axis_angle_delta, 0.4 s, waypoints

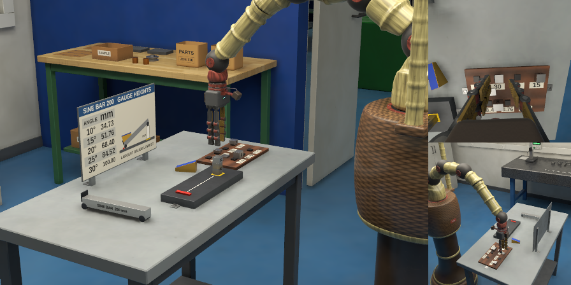R 768 -9 71, -1 -1 -100, 13 -99 0, 44. Camera -654 1822 777, 59 -75 -30, -79 -62 0

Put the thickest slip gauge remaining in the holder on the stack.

position: 0.0 0.1 -1.4; rotation: 0.25 -0.97 -0.08 0.6
